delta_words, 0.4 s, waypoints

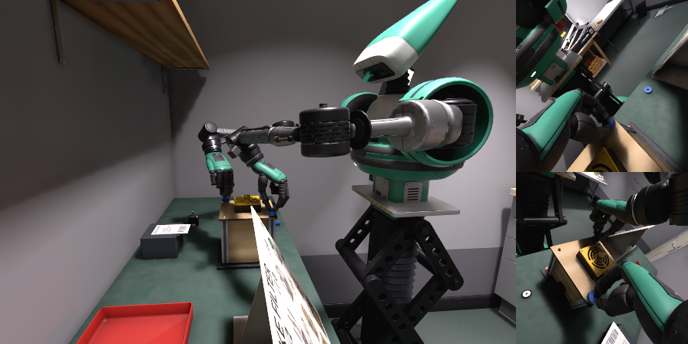R -111 257 890, 1 100 2, 49 1 -87, 10, tips 10 35 124, 24 58 126, 7 61 127, -10 40 66, -21 39 60. L 43 263 767, 0 100 1, -97 0 25, 8, tips 14 -36 124, 23 -58 125, 7 -58 124, -10 -40 66, -21 -39 60. Base. Camera 450, 0 21 98, 100 0 0

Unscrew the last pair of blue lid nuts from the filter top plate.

R up 1 away 1 tipaway 1 cw 49 tipleft 1 close 1t505500500i500500500m500498499r500500500l500500500 L left 1 down 8 near 1 ccw 50 open 2t500501500i501499501m500500501r500500500l500500500 B500500500
